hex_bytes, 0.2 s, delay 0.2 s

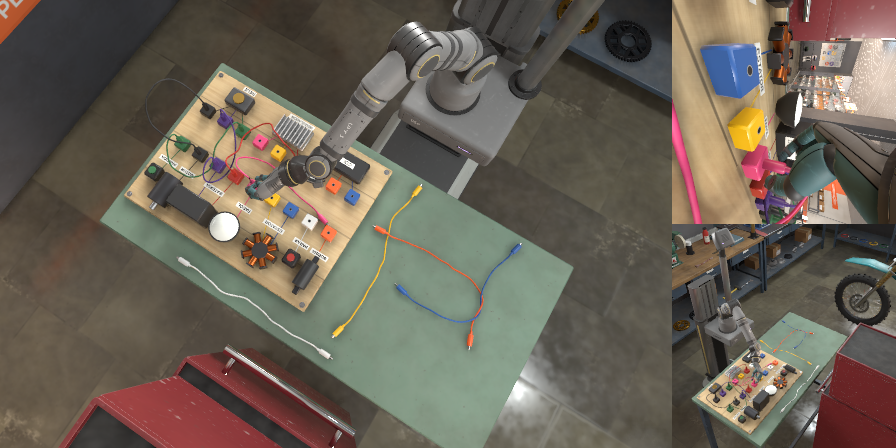R -206 1116 379, -62 67 41, -63 -10 -77, 13, tips 13 22 104, 13 58 106, 6 36 57. Base. Camera 1159, 0 97 24, 100 0 0

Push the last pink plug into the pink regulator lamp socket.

7F2801750800800800CD28008008008008008008007FE812800800800
